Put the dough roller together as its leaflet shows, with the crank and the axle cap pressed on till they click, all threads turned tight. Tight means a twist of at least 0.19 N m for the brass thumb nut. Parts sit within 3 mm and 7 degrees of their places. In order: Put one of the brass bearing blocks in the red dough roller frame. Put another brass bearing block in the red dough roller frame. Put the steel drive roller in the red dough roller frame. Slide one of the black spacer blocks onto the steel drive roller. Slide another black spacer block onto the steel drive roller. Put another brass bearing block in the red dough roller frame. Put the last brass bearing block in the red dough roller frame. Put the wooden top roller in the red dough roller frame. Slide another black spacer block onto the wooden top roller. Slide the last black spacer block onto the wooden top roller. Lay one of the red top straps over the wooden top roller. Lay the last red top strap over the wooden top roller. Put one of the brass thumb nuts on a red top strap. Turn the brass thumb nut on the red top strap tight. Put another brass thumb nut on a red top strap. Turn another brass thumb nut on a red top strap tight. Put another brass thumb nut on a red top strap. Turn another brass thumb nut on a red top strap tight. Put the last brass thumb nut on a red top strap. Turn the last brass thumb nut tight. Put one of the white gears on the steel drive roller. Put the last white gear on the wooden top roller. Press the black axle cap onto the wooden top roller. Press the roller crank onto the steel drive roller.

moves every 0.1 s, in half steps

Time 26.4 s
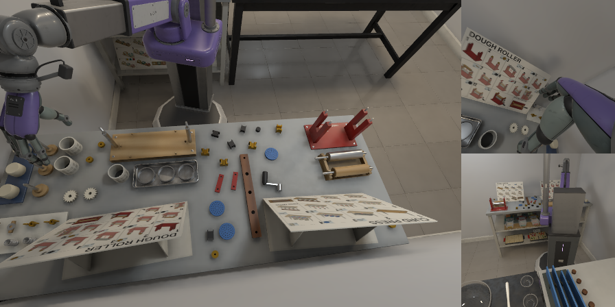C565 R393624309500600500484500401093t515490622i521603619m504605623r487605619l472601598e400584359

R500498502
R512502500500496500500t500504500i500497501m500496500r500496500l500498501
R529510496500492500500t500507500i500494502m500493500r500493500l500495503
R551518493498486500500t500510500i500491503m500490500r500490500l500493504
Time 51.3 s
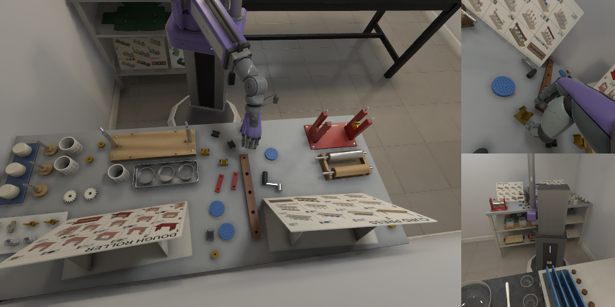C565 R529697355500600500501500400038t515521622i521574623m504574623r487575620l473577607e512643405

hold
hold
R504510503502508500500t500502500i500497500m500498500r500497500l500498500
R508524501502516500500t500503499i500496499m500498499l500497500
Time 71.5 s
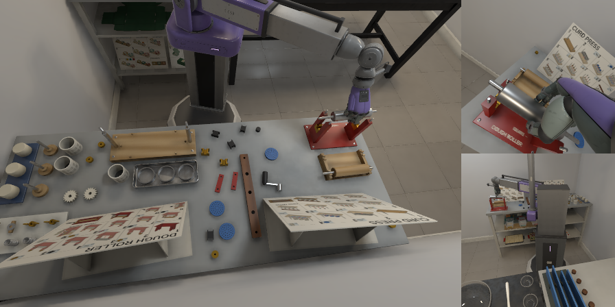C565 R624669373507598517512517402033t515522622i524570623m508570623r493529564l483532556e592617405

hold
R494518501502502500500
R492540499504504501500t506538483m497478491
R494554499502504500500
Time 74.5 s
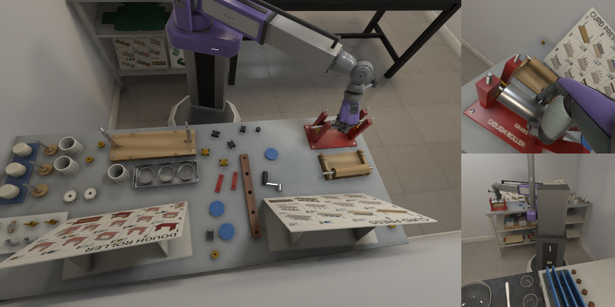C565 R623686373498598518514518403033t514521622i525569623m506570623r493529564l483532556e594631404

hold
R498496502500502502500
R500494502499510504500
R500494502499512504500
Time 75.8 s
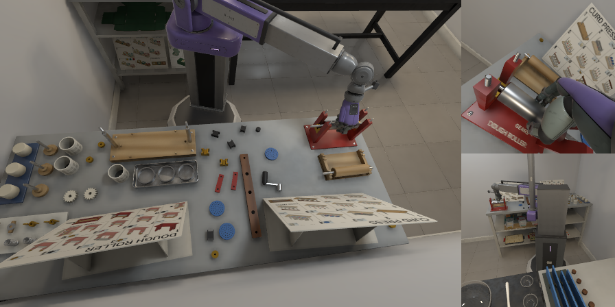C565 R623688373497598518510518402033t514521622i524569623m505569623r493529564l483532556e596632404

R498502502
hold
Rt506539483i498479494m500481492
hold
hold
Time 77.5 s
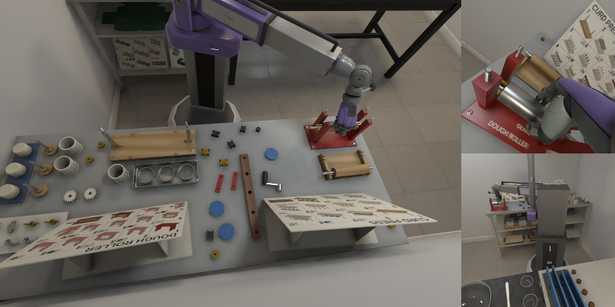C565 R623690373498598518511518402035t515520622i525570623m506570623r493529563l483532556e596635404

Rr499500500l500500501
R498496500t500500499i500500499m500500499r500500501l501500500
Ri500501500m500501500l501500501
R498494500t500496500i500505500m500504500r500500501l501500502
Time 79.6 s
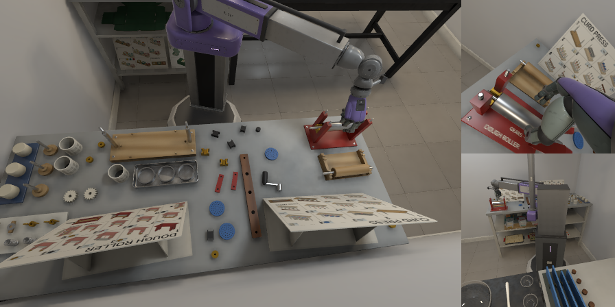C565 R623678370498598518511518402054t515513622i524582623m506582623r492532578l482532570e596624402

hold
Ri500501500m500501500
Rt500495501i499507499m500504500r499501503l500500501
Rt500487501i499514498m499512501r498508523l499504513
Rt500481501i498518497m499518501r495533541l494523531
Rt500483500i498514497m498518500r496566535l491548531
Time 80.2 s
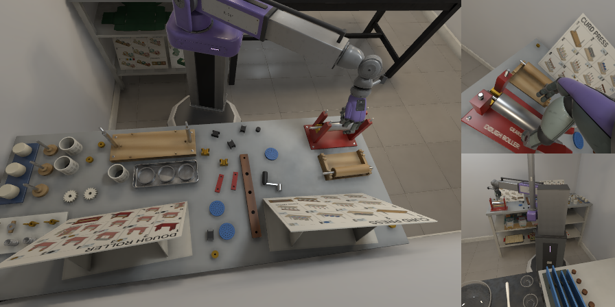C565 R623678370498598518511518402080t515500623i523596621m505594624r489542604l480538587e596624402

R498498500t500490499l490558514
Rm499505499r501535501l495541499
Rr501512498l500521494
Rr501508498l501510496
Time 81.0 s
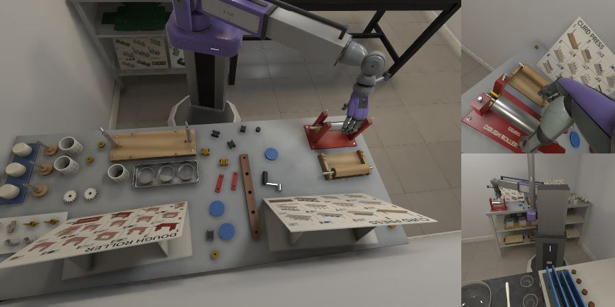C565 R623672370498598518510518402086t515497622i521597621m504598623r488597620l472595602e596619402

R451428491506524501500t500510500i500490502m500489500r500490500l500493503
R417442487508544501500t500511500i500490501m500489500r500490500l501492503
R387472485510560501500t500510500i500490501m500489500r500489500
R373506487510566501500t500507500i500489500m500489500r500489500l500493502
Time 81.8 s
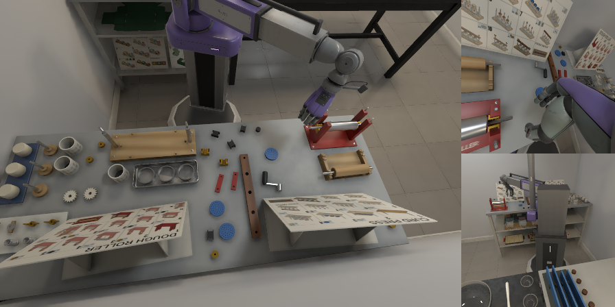C565 R581669367513597522438526426042t515518622i521575623m504576623r488576619l472578607e569615395

R363546510500572512500t501507498i500493499m500495499
R367540516496572514500t500498500i500499500m500499500
R366538522494570515500t500502500i500502500
R365538526493570519500t500501500
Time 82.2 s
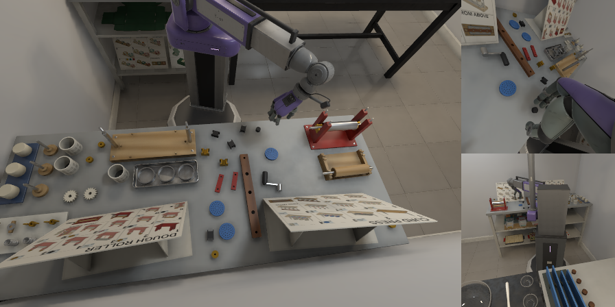C565 R557677369515598514410520461038t515519622i521572623m504573623r488575619l472576607e552624395

R371540531493568519500t500502500m500501500
R383542532493562521500
R401546531493552519500
R424550526494540515500
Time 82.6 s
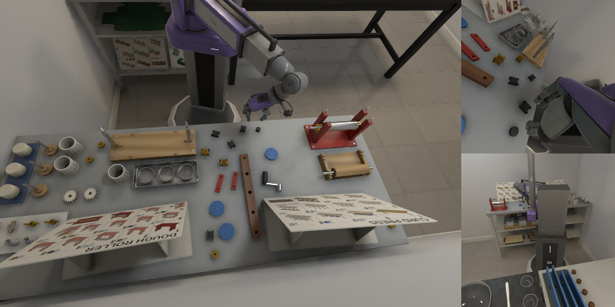C565 R529687376506600503401506509038t515521622i521574623m504574623r488575619l472576607e538634395

R449550519496526512500
R470544512499514508500
R487530506499506504500
R495514503
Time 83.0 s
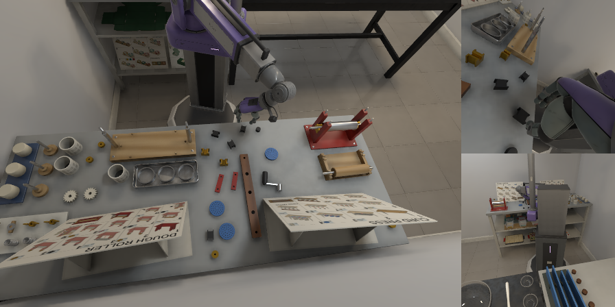C565 R522696379500600501402500522038t515521622i521574623m504574623r488575619l472576607e534642396

hold
hold
hold
R497512494t500501500i500499500m500499500r500497500l500498500
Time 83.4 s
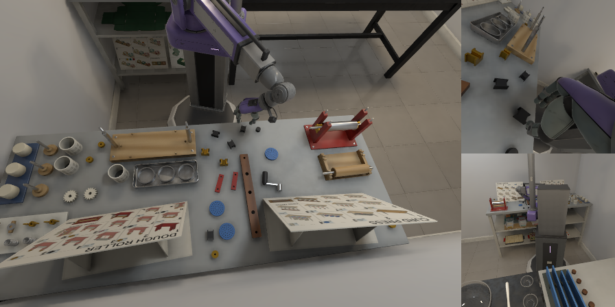C565 R522697379500600501402500522038t515521622i521574623m504574623r488575619l472576607e534643396

R496526487498502500500t500508498i500495499m500497499
R496538487t500501500i500498500m500498500r500499500l500499500
R497540494500502500500t500505499i500498500m500498500r500499500l500499500
R496534499t501512497i500494499m500496499
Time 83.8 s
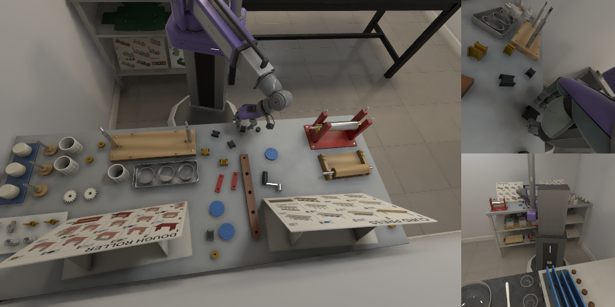C565 R521705377500600501403500523030t515526621i521571623m504571623r488572619l472574608e534649394

R498524500t500501500i500500501m500499500
R498512502t499495501i500502500m500501500
R498504502t499491502
Rt500496501
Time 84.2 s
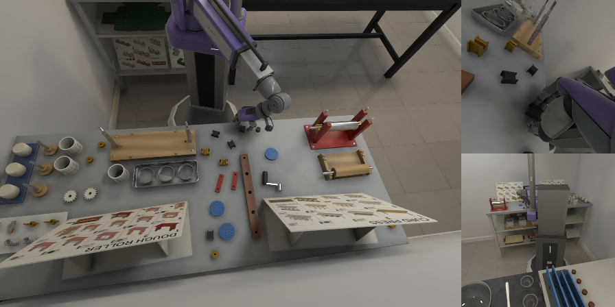C565 R521707377500600500403500523031t515525621i521571623m504571623r488572619l472574608e534652393

Ri500501500
hold
Rt500503500i500499500m500497500r500497500l500494500
Rt500505500i500496500m500496500r500495500l500493500
Rm500496500
Rt500504500i500497500m500496500r500496500
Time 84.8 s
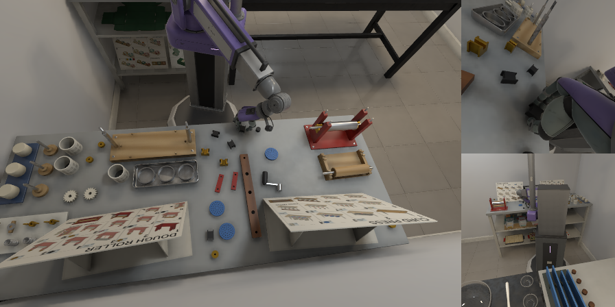C565 R521707377500600500403500523026t515528622i521569623m504568623r488567619l472567608e534652393

Ri500496500m500497500
Rt500504499i500498500m500499500
Rt502518493i500491498m500495498r500497500l500497500
Rt503529487i499485496m500492497
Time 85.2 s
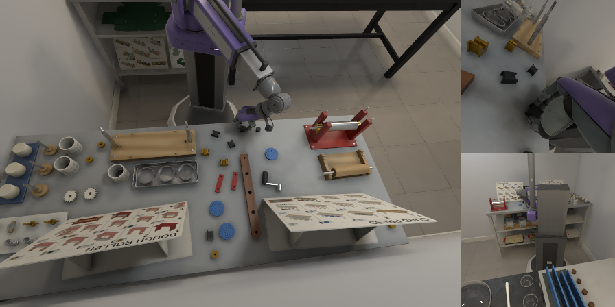C565 R521707377500600500403500523019t515532621i521566623m504566623r488564619l472566608e534652393

Rt503526489i499485496m500491497
Rt502523491i499484496r500498500l500499500
Rt502520492i500485496m501491497
Rt501516494i500488497m501492497
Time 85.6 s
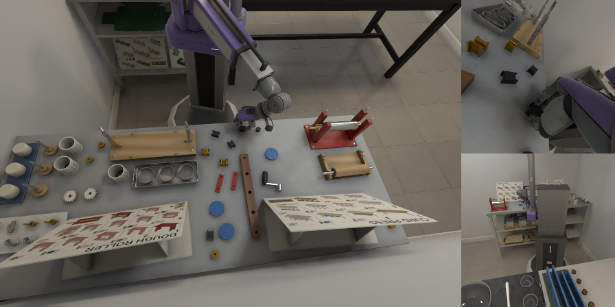C565 R521707377500600500403500523018t516534621i520566623m503566623r488562619l472564608e534652393

Rt501511496i500491498m501495498
Rt501510497i500493499r500508500l500508500
Rm500496499r500511500l501516499
Rr500511500l501515499
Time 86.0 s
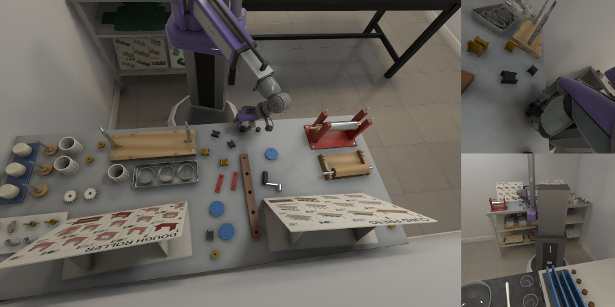C565 R521707377500600500403500523019t515532621i521566623m504566623r488568619l472572608e534652393

Rr500513500l501510499
Rr500512500l500506499
Rl499504499
Rt501511496
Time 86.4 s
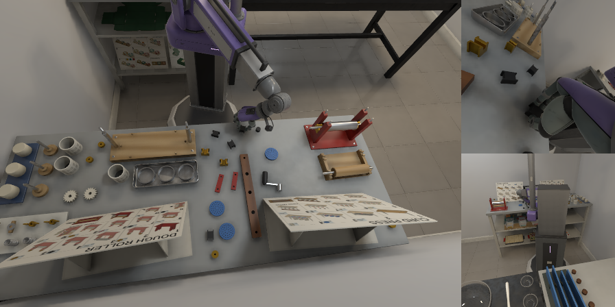C565 R521707377500600500403500523019t515532621i521566623m504566623r488582619l473583606e534652393

hold
hold
hold
R500478500
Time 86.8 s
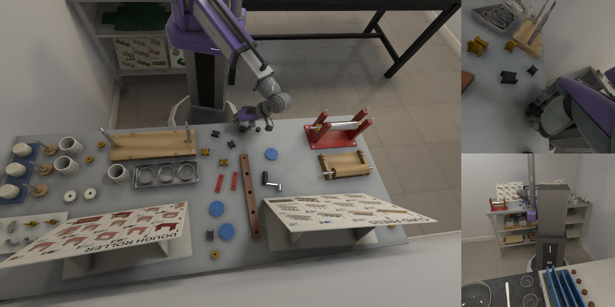C565 R521707377500600500403500523019t516533621i521566623m504566623r488583619l472584606e534652393

R500454498
R505430497500498498500
R511418495503492496500
R531408494510476487500
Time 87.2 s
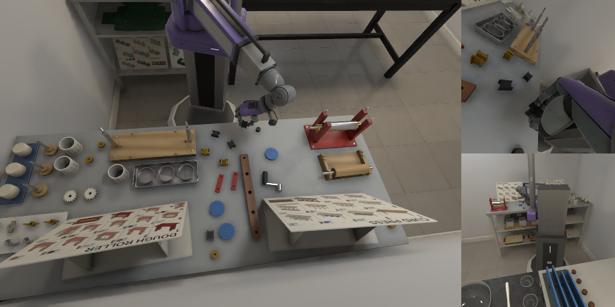C565 R523694376501600501402501521019t516533621i521566623m504566623r488583619l472584606e534641393

R553408493517460478500
R572424494520448472500
R579446495522442471500
R581464495520438468500
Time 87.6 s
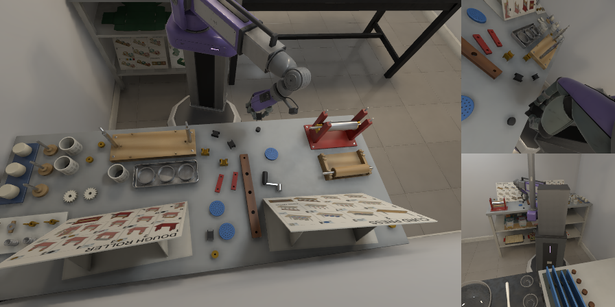C565 R537679375515597518402518489019t516533621i521566623m504566623r488583619l472584606e539625393

R583472495518436468500
R585478497516434470500
R583480499512434471500
R583482501510434471500
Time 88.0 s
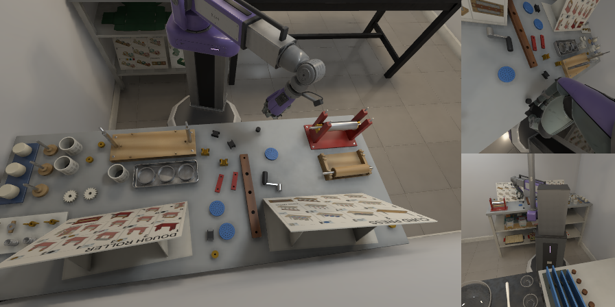C565 R552674375522591536419537455019t516533621i521566623m504566623r488583619l472584606e546619391

R582480503508432469500
R582476505506432471500
R580474505502434472500
R580472507500434472500
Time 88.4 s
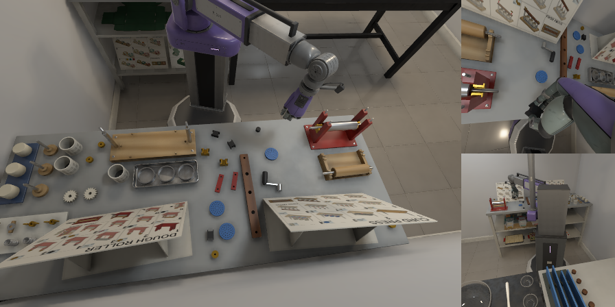C565 R571669375517584552463554424019t516533621i521566623m504566623r488583619l472584606e553614391

R580468507498432471500
R578466507494432471500
R578464507490434470500
R578462509488434472500
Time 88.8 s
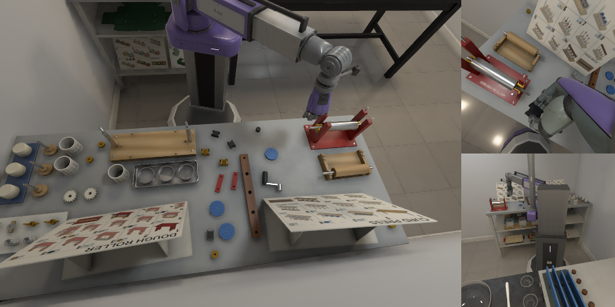C565 R587663376507584554513553416019t516533621i521566623m504566623r488583619l472584606e559609390

R578458509486434472500
R578456509482434471500
R576456508477436473500
R574454508475438472500
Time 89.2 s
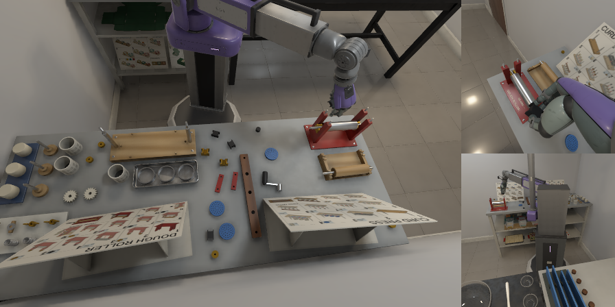C565 R603654377499590544559536428019t516533621i521566623m504566623r488583619l472584606e566604391

R576450506474438472500
R576448506470440470500
R576450506468442469500
R578452507464444471500
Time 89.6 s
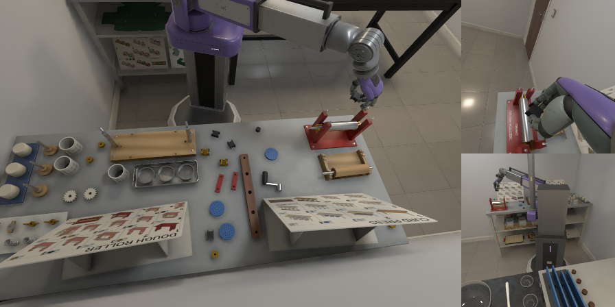C565 R619644378502597524589509456019t516533621i521566623m504566623r488583619l472584606e573599391

R578458507462446471500
R578472507458448468500
R576496504458452470500
R566540503461462475500
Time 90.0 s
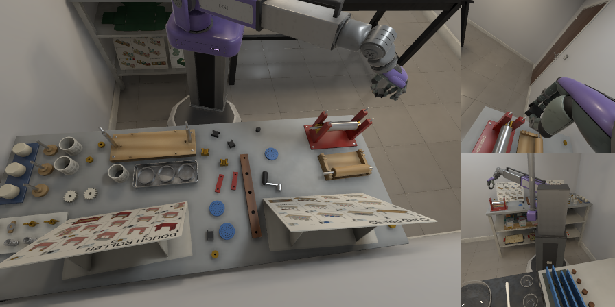C565 R636639377517599498598483493019t516533621i521566623m504566623r488583619l472584606e581599392

R550580501468472480500
R526592502482484485500
R506584503493494493500
R495564503
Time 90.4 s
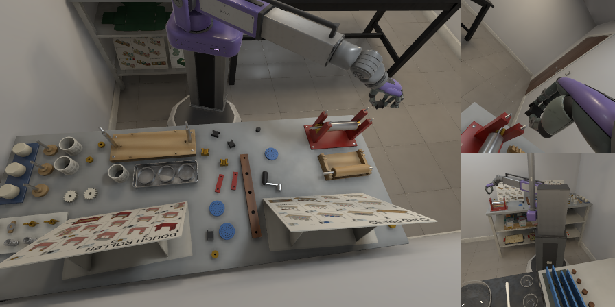C565 R644656377527595486596474510019t516533621i521566623m504566623r488583619l472584606e583616393

R495546503
R498524502
hold
hold
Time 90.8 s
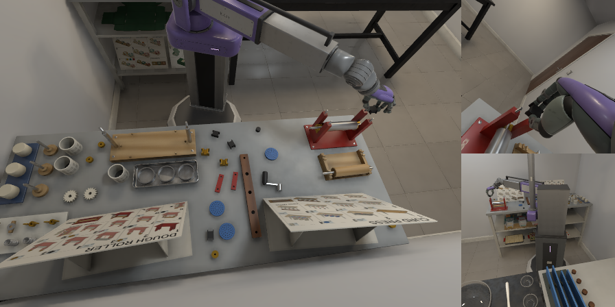C565 R643662377527595486596474509019t516533621i521566623m504566623r488583619l472584606e583622393

R498498502
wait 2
R496518497498494498500
R497538494499488496500
R497536494
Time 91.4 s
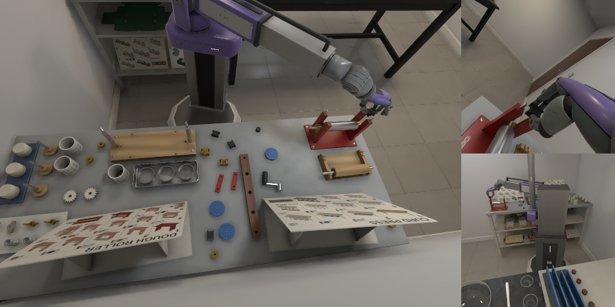C565 R643666377529595487595473514019t516533621i521566623m504566623r488583619l472584606e582626392

R498522498
R497508504
R497502506502500500500
R496500501510496501500
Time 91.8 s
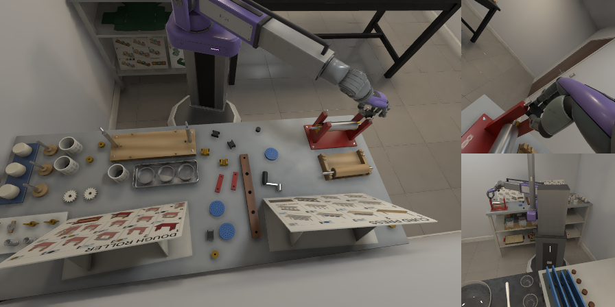C565 R643669377530595488595472515019t516533621i521566623m504566623r488583619l472584606e582629391

R499500496518494502500
R499500492522494503500
R501500494522494503500
R501498496514496502500
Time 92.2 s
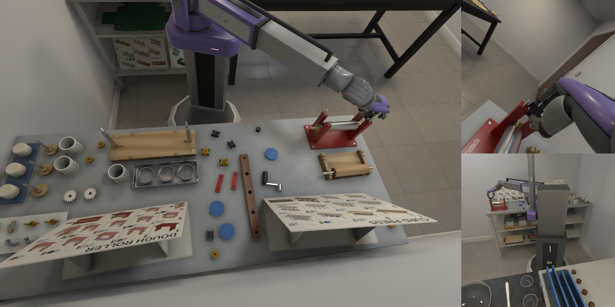C565 R643670376528596502595472515019t516533621i521566623m504566623r488583619l472584606e584629384

R505498497
R504498499501500508500
R506498501498500518500
R506498503497500524500
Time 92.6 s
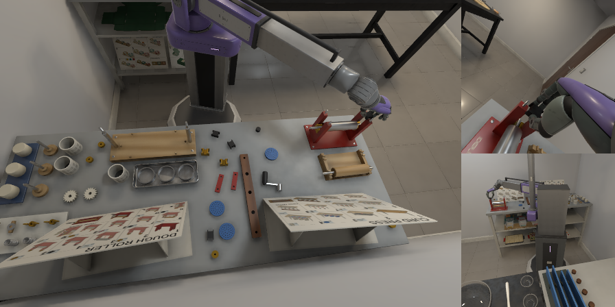C565 R644670376522597504596478515019t516533621i521566623m504566623r488583619l472584606e587627382

R506500503497500524500
R504502503497500524500
R504506503495500524500
R502514502
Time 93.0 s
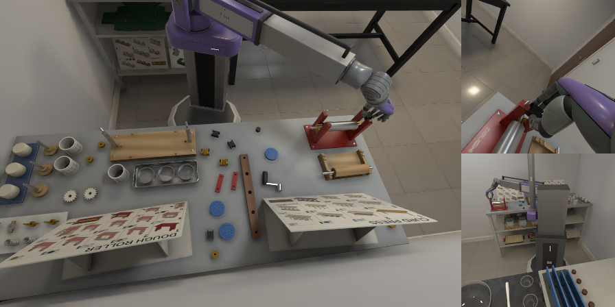C565 R645671376505600502599495515019t516533621i521566623m504566623r488583619l472584606e595623383

R500522502499500506500
R496538499
R498548500
R498540500
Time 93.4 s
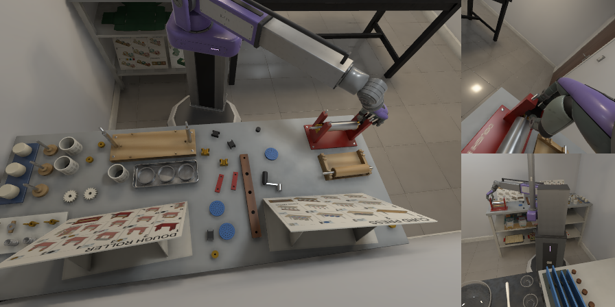C565 R645680376502600502599498515019t516533621i521566623m504566623r488583619l472584606e597629383

R498524502
R498508502
hold
hold
Rt500505498i500496499m500498499
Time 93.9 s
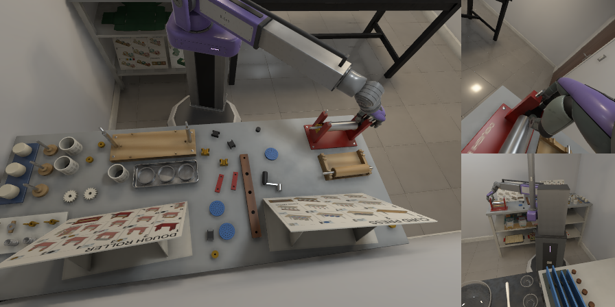C565 R645682376502600502599498515019t516533621i521567623m504566623r488583619l472584606e597632383

R500500500t499500500i500499500m500501500
R498500500t500499500i500501500r500501500l500501500
hold
R496498499t500499500i500501500m500501500r500502500l500502500
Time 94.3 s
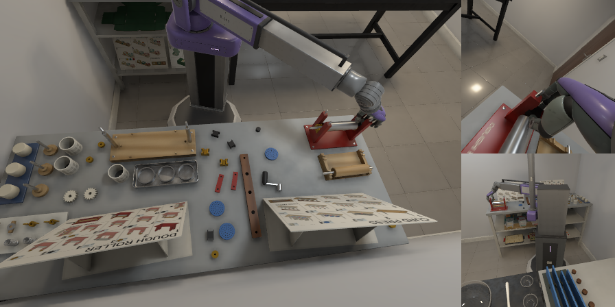C565 R645682376502600502599498515021t516532621i521568623m504568623r488584619l472585606e597632383

R498496500t500498500i500501500m500501500r500502500
Rt500493501i500505500m500505500r500505500l500505499
R498494502t499491501r500504500l500503499
R498486502i500502500m500502500r500502500
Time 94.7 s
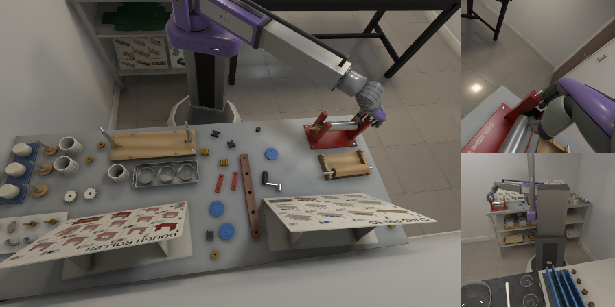C565 R645682376502600502599498515031t515527621i521573623m504572623r488588619l472589604e597632383

R498478502r500499500l500499500
R498466500t500499500r500498500l501498501
R498456500r500497500
R498446500r500497500l500498501
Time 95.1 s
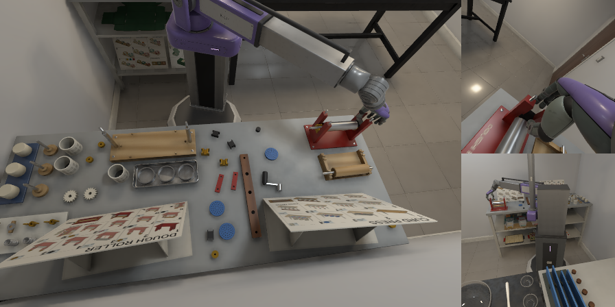C565 R645676376502600502599498515034t515523622i521572623m504572623r488587619l472587605e597626383

R498442502r500497500l500497501
R498448502r500497500l500497501
R498460502r500497500l500497501
R498476502r500497500
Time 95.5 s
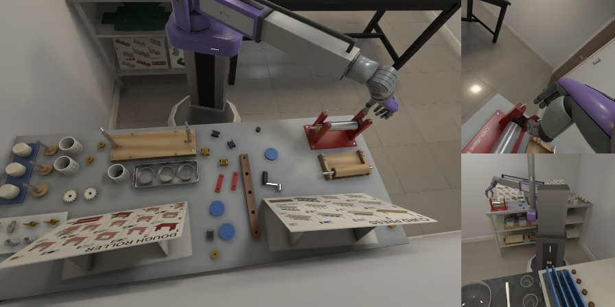C565 R645666376502600502599498515034t515523622i521572623m504572623r488583619l472583606e597618383

Rr500497500l500498501
Rr500497500l500498501
Rr500497500l500497501
Rr500497500
R496488497500504500500t500498500i500502499m500502499r499500500l501500500
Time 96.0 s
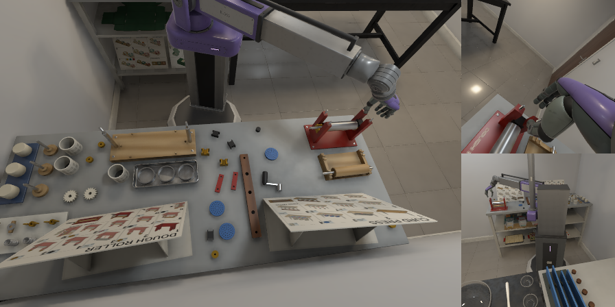C565 R645665376502600502599498515034t515523622i521572623m504572623r488578619l472579607e597617383

R491472493500508500500r499500500l501500500
R478466483502518502500i500501500r500499500l500499500
R462474471505530505500l500498500
R443490456505544507500r500497500l500498500
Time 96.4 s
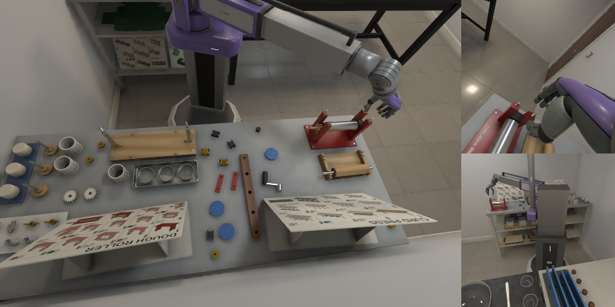C565 R642660374501600503600499506038t515521622i521574623m504574622r487578619l473579607e593612383

R429508446505556507500r500497500l500498500
R419520441505562505500
R414530438506566501500
R409534439506568499500
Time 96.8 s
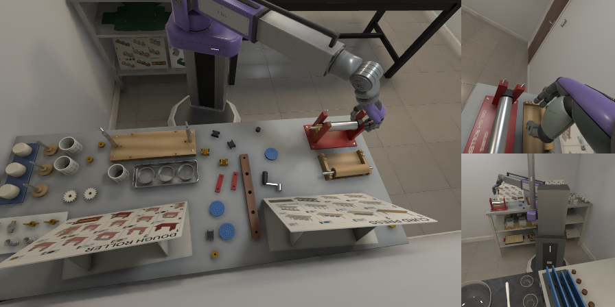C565 R625663361500600508592503460038t515521622i521574623m504574622r487575619l473576607e579615381

R403536440504570499500
R396534446505570497500
R386538450505570497500
R378540461506570499500
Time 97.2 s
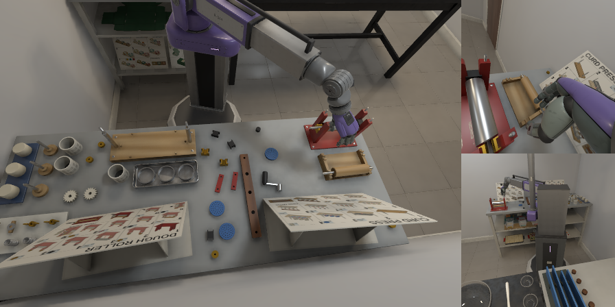C565 R604671350508599511561504421038t515521622i521574623m504574622r487575619l473576607e562622382

R373540471508570501500
R371540482510568503500
R366540490509566505500
R367538498509564509500
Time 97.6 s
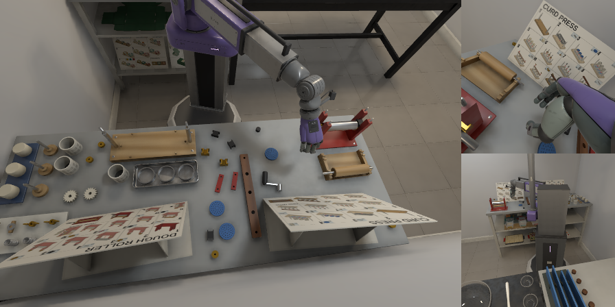C565 R581679346513598513522509403038t515521622i521574623m504574622r487575619l473576607e546628385

R366536508511564512500
R365534514508566513500
R364528520506566515500
R364524524504566515500
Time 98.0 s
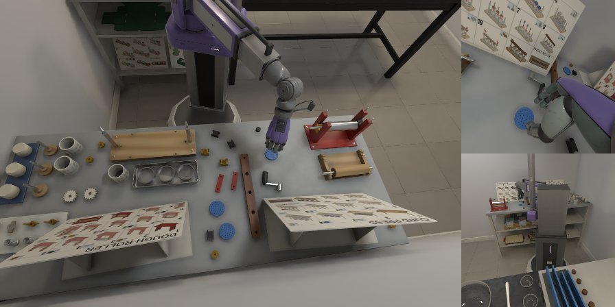C565 R554686347513598513476516404038t515521622i521574623m504574622r487575619l473576607e534632390

R365522526500564516500
R369518529498564516500
R379514530496560518500
R393514528494552515500
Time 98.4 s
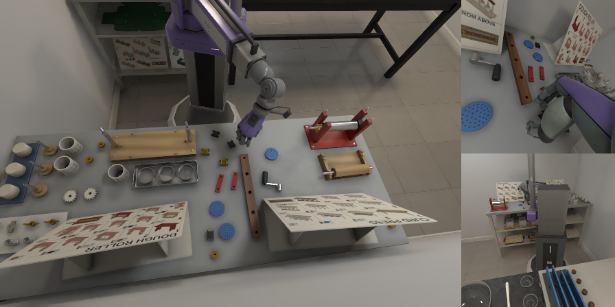C565 R524691353508599506431510429038t515521622i521574623m504574622r487575619l473576607e522636394

R412516526492544515500
R433518521492534511500
R455522516495522509500
R473518508497512506500
